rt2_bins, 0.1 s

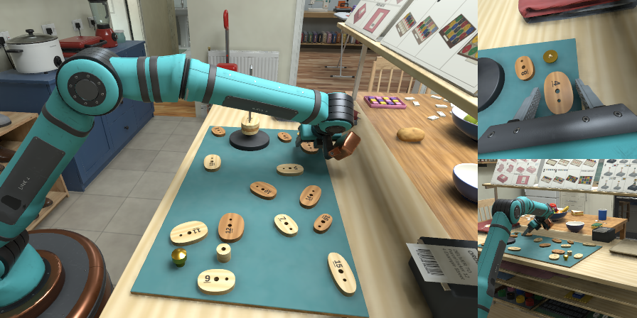R 989 220 29, 0 68 -73, 100 1 0, 68. Camera 717 -580 461, 5 85 -52, 100 -5 0

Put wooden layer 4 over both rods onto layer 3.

0 128 128 128 128 128 128 97
